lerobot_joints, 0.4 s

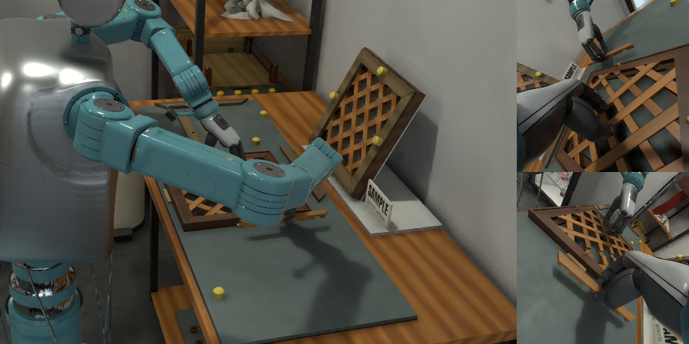R joints 90 47 -93 92 111 -53 -54, 514 -160 58, 0 0 -100, 4 100 0, 11, tips 15 33 124, 21 59 125, 4 59 125. L joints 98 41 -106 124 49 -48 49, 447 62 65, 0 0 -100, -65 76 0, 32, tips 15 -24 124, 21 -70 125, 4 -71 125. Torso joints 220. Base. Camera -177 -1454 965, 38 79 -48, 92 -39 8
{"right_j1.pos": 90.2, "right_j2.pos": 47.2, "right_j3.pos": -92.8, "right_j4.pos": 92.3, "right_j5.pos": 111.2, "right_j6.pos": -53.3, "right_j7.pos": -53.9, "right_grip.pos": 12, "right_thumb_x.pos": 15.1, "right_thumb_y.pos": 32.6, "right_thumb_z.pos": 123.8, "right_index_x.pos": 21.1, "right_index_y.pos": 58.8, "right_index_z.pos": 125.1, "right_middle_x.pos": 3.6, "right_middle_y.pos": 59.2, "right_middle_z.pos": 125.1, "left_j1.pos": 98.3, "left_j2.pos": 40.9, "left_j3.pos": -106.4, "left_j4.pos": 123.9, "left_j5.pos": 48.8, "left_j6.pos": -48.0, "left_j7.pos": 49.4, "left_grip.pos": 33, "left_thumb_x.pos": 15.0, "left_thumb_y.pos": -23.6, "left_thumb_z.pos": 123.9, "left_index_x.pos": 21.3, "left_index_y.pos": -70.4, "left_index_z.pos": 125.2, "left_middle_x.pos": 4.3, "left_middle_y.pos": -70.6, "left_middle_z.pos": 125.2, "t1.pos": 219.6, "forward.pos": 0.0, "left.pos": 0.0, "turn_left.pos": 0.0}

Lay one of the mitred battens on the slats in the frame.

{"right_j1.pos": 92.8, "right_j2.pos": 32.6, "right_j3.pos": -91.1, "right_j4.pos": 82.8, "right_j5.pos": 117.3, "right_j6.pos": -65.1, "right_j7.pos": -67.2, "right_grip.pos": 0, "right_thumb_x.pos": 16.1, "right_thumb_y.pos": 44.2, "right_thumb_z.pos": 120.0, "right_index_x.pos": 20.6, "right_index_y.pos": 50.3, "right_index_z.pos": 122.2, "right_middle_x.pos": 3.8, "right_middle_y.pos": 55.3, "right_middle_z.pos": 123.6, "left_j1.pos": 98.6, "left_j2.pos": 53.5, "left_j3.pos": -103.9, "left_j4.pos": 129.5, "left_j5.pos": 43.5, "left_j6.pos": -59.0, "left_j7.pos": 65.5, "left_grip.pos": 42, "left_thumb_x.pos": 15.1, "left_thumb_y.pos": -19.0, "left_thumb_z.pos": 123.9, "left_index_x.pos": 21.2, "left_index_y.pos": -74.6, "left_index_z.pos": 125.2, "left_middle_x.pos": 4.6, "left_middle_y.pos": -75.3, "left_middle_z.pos": 125.1, "t1.pos": 219.8, "forward.pos": 0.1, "left.pos": 0.0, "turn_left.pos": 0.0}
